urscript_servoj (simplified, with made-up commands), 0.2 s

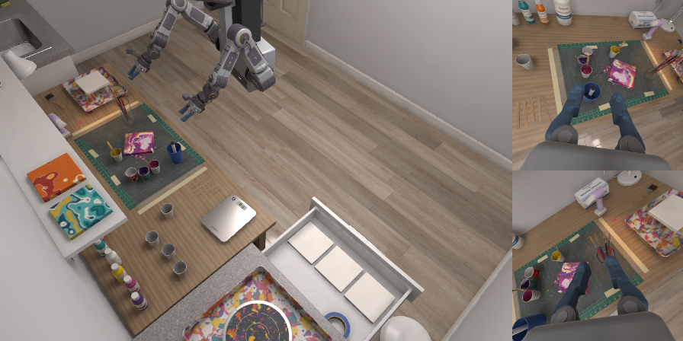R joints 142 25 31 103 42 14 172, 541 -255 318, 77 -18 -62, -23 -97 0, 21. L joints 164 -12 -5 131 -23 18 171, 443 155 317, 76 -23 -62, -29 -96 0, 38. Torso joints 555. Base. Camera 832 1390 1529, -33 -51 -80, -84 54 0
right: servoj([2.4755, 0.4329, 0.5374, 1.8036, 0.7302, 0.2401, 3.0091])
right: rq_move(180)
left: servoj([2.8677, -0.2011, -0.0822, 2.2842, -0.4014, 0.3192, 2.9869])
left: rq_move(120)
set_torso([0.555])
set_base([0.000, 0.000, 0.0000])

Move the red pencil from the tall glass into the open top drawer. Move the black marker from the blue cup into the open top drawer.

right: servoj([2.4036, 0.4615, 0.5608, 1.7917, 0.7291, 0.3010, 2.9837])
left: servoj([2.7586, -0.1556, -0.0353, 2.2816, -0.3361, 0.4239, 2.9593])
set_base([0.000, 0.000, 0.0001])
